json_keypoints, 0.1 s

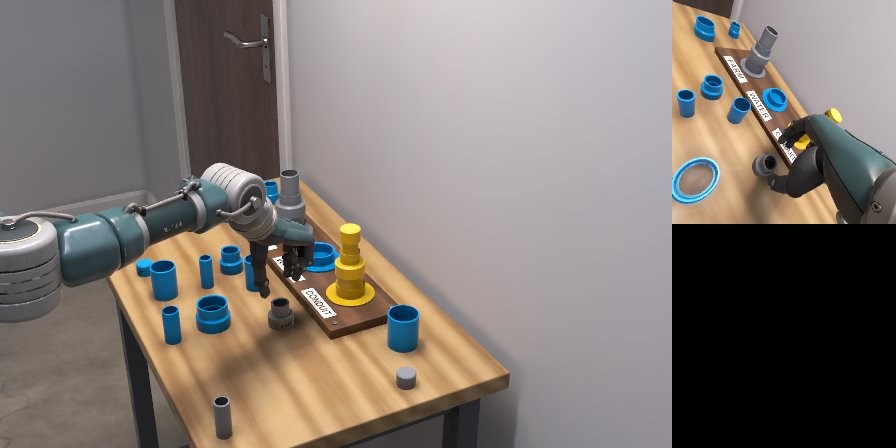R 499 -407 81, 0 0 -100, 96 27 0, 48, tips 15 15 125, 23 78 126, 7 79 126, -10 40 66, -21 39 60. Base. Camera -140 -1386 796, 54 70 -47, 79 -61 -1
{"arm": {"points": [498.9, -407.3, 201.0, 465.8, -416.0, 81.0, 531.6, -397.7, 81.0], "thumb": [14.9, 15.1, 124.7], "index": [23.5, 78.1, 125.7], "middle": [6.5, 78.6, 125.7], "ring": [-10.2, 40.4, 65.8], "little": [-21.3, 39.4, 59.6]}, "base": [0.0, 0.0, 0.000]}

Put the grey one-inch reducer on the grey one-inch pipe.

{"arm": {"points": [498.5, -407.0, 171.1, 476.5, -412.6, 51.1, 519.8, -400.5, 51.0], "thumb": [14.9, 27.1, 124.7], "index": [23.5, 65.1, 125.7], "middle": [6.5, 65.6, 125.7], "ring": [-10.3, 40.3, 64.9], "little": [-21.6, 39.3, 59.1]}}
